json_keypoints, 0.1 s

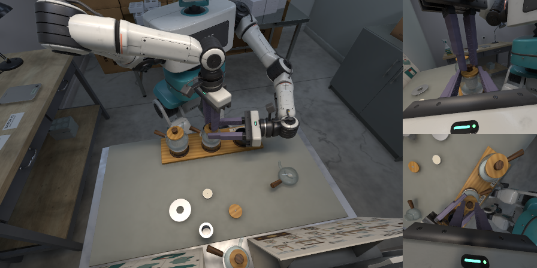R 363 -162 152, 0 0 -100, -100 6 0, 29. L 364 -161 123, -68 -72 -12, -73 68 0, 50. Base. Camera 692 -431 648, -51 34 -79, 61 79 -4
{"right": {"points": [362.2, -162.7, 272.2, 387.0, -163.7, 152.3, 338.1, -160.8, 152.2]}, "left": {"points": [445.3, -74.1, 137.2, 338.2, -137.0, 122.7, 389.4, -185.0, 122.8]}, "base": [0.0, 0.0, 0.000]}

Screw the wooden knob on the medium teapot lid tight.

{"right": {"points": [363.2, -163.0, 271.2, 387.2, -158.9, 151.2, 339.2, -167.9, 151.2]}, "left": {"points": [445.2, -74.3, 137.2, 340.3, -139.3, 122.7, 387.3, -183.2, 122.8]}}
